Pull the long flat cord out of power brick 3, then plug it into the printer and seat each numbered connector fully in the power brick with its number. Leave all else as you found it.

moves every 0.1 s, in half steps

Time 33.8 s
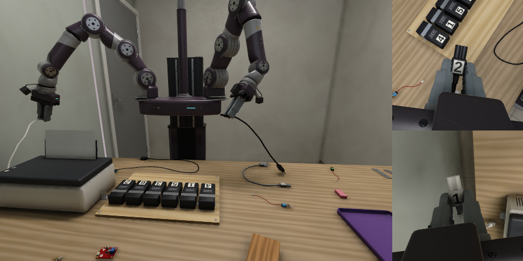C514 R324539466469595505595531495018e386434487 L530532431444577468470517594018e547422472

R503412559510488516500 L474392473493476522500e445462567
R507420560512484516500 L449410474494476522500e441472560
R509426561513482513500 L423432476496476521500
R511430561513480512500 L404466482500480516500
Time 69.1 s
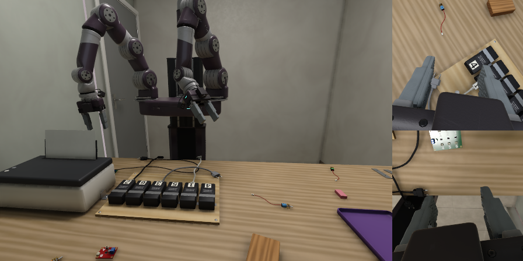C514 R389548458509599511400509498060e404430476 L514534424545573448425500434060e499426469

L502498502
hold
hold
hold
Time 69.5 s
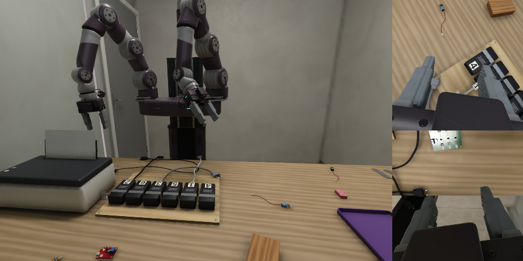C514 R389549458509599511400509498060e404430476 L514534424546572448425500434060e499426469

hold
hold
hold
hold
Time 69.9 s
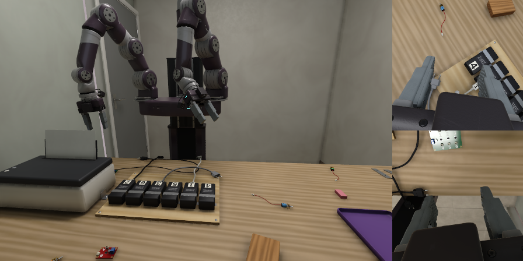C514 R389549458509599511400509498060e404430476 L514534424546572448425500434060e499426469

done
